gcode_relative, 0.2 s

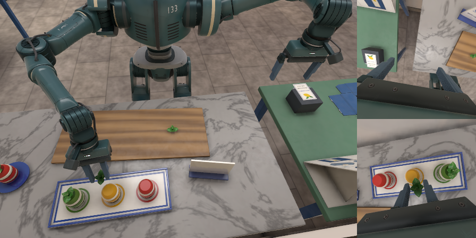R 655 -191 981, 41 7 -91, 16 -99 -1, 35. L 400 448 1148, 0 0 -100, 0 -100 0, 110. Base. Camera 870 26 1585, -57 6 -82, 6 100 3

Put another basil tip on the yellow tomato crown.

T1 G91 G1 X4.0 Y2.8 Z0.0 A0.0 B-0.3 C-0.5 S33.8
